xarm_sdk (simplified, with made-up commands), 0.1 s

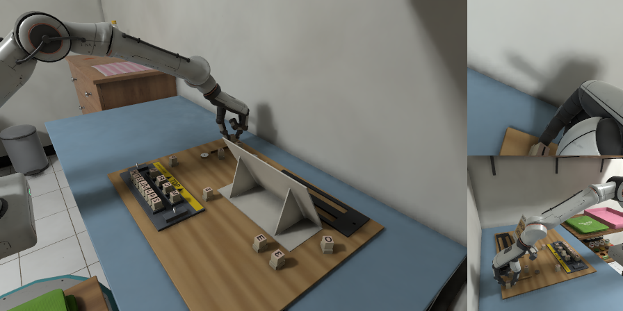R 865 0 41, 0 0 -100, 97 -25 0, 7, tips 22 47 177, 22 89 178, 9 62 106, -14 57 94, -30 55 85. Base. Camera 295 -806 511, 51 71 -49, 81 -58 0
arm.set_servo_cartesian([865.0, 0.5, 41.2, -179.9, 0.1, 75.6])
arm.set_gripper_position(47)
arm.move_thumb(21.7, 46.7, 176.7)
arm.move_index(22.1, 89.1, 178.0)
arm.move_middle(9.3, 61.9, 105.6)
arm.move_ring(-14.1, 56.9, 93.7)
arm.move_little(-30.3, 55.2, 84.6)
base.move(0.0, 0.0, 0.0)

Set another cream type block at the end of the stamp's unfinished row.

arm.set_servo_cartesian([864.7, 0.1, 45.7, -179.9, 0.1, 75.5])
arm.set_gripper_position(14)
arm.move_thumb(21.2, 51.2, 176.8)
arm.move_index(22.1, 85.2, 178.0)
arm.move_middle(8.6, 61.9, 105.3)
arm.move_ring(-14.1, 56.9, 93.8)
arm.move_little(-29.9, 55.1, 84.5)
